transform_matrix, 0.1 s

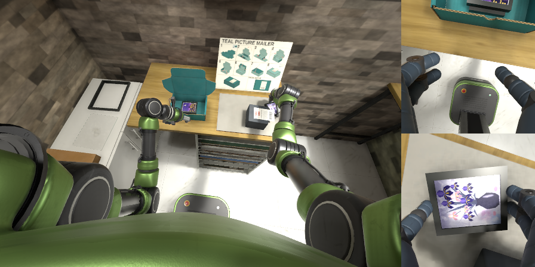R 738 -379 28, 8 -26 -96, -92 -38 3, 94, tips 0 -55 145, 12 56 147, -12 57 147. L 501 178 136, 34 3 -94, 9 -100 0, 71, tips 0 45 145, 12 -44 146, -12 -43 146. Base. Camera 98 7 815, 45 6 -89, 13 -99 0
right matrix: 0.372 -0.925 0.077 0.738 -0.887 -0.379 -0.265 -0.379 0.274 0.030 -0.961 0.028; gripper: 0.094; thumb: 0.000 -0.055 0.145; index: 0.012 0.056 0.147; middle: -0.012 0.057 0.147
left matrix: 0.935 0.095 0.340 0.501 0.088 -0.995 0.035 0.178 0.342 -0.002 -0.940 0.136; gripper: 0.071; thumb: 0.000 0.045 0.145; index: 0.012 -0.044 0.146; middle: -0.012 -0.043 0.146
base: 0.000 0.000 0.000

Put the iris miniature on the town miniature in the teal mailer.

right matrix: 0.372 -0.925 0.078 0.738 -0.887 -0.379 -0.264 -0.379 0.274 0.029 -0.961 0.050; gripper: 0.079; thumb: 0.000 -0.040 0.146; index: 0.012 0.043 0.148; middle: -0.012 0.044 0.148
left matrix: 0.935 0.095 0.340 0.501 0.088 -0.995 0.035 0.178 0.342 -0.003 -0.940 0.136; middle: -0.012 -0.044 0.146
